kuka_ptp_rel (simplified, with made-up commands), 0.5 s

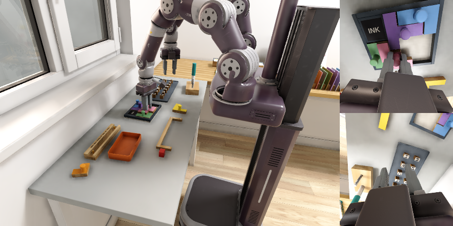R joints -8 20 13 115 0 32 -115, 403 -139 169, 0 0 -100, 83 55 0, 38. L joints -19 36 32 85 -1 28 4, 447 54 46, 0 1 -100, -28 -96 0, 16. Torso joints 695. Base. Camera 53 854 518, 28 -82 -50, -94 -34 3

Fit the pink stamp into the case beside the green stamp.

L: PTP_REL {A1 0.20, A2 1.08, A3 0.64, A4 -0.38, A5 -0.16, A6 -1.72, A7 -0.55}
L: GRIP(0.4)
